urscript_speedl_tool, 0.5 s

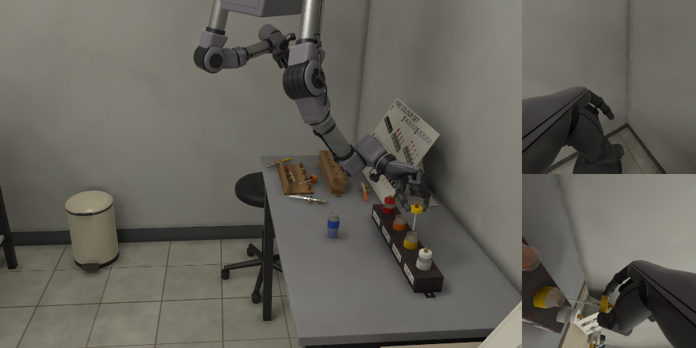R 433 655 1229, 1 52 -85, 98 -17 -9, 15, tips 15 26 124, 22 66 125, 5 45 63, -12 43 56, -28 40 51. L 152 506 2154, 47 88 -4, -9 0 -100, 28, tips 15 -17 125, 23 -76 126, 5 -43 74, -11 -40 66, -27 -38 59. Base. Camera 826, 1 42 91, 100 -1 0

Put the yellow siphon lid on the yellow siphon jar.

speedl(in_tool([0.075, -0.016, 0.054, 0.05, 0.25, 0.01]), a=5) # right
rq_move(254) # right
set_thumb([0.000, 0.000, 0.000]) # right
set_index([0.000, 0.000, 0.000]) # right
set_middle([0.000, 0.000, 0.000]) # right
set_ring([0.000, 0.000, 0.000]) # right
set_little([0.000, 0.000, 0.000]) # right
speedl(in_tool([0.000, 0.000, 0.000, 0.00, 0.00, 0.00]), a=5) # left
rq_move(181) # left
set_thumb([0.000, 0.000, 0.000]) # left
set_index([0.000, 0.000, 0.000]) # left
set_middle([0.000, 0.000, 0.000]) # left
set_ring([0.000, 0.000, 0.000]) # left
set_little([0.000, 0.000, 0.000]) # left
set_base([0.000, 0.000, 0.000])
